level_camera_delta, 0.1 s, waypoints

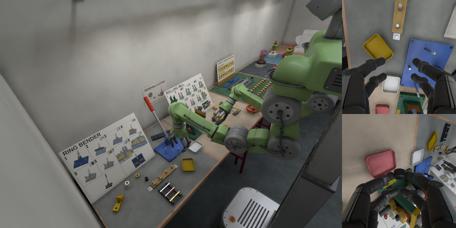R 253 741 926, -61 73 -32, -52 -67 -53, 20, tips 18 -16 147, 18 19 147, -18 10 144, -18 -9 144. L -2 731 707, 0 100 0, -79 0 61, 54, tips 19 34 147, 18 -35 146, -18 -34 146, -18 34 147. Base. Camera 841, -4 58 82, 100 7 0

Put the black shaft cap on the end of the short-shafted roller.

R496496523481519489485t500507497i501489496m500499500r500501500 L500500501500500500501t500500500i500499500m500500500r500500500 B500500500
